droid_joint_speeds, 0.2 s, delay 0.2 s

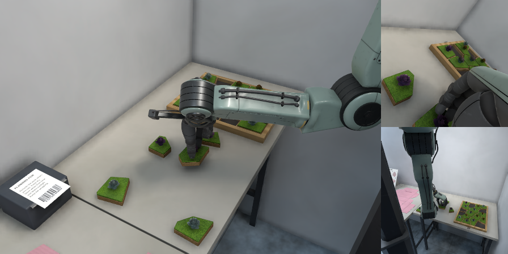R joints -68 0 97 -37 -102 94, 339 305 54, 0 0 -100, 85 -53 0, 26, tips 20 31 148, 31 76 150, 8 76 150, -13 49 73. Torso joints 771. Base. Camera -337 622 671, 73 -33 -59, -40 -92 2

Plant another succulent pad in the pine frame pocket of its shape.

[0.40, -0.17, 0.42, 0.04, 0.38, -0.93, 0.91, 0.000, 0.010, 0.000, -0.001, -0.009, 0.001, 0.000, -0.009, 0.000, 0.000, 0.004, -0.005, 0.000, 0.000, 0.000, 0.00]
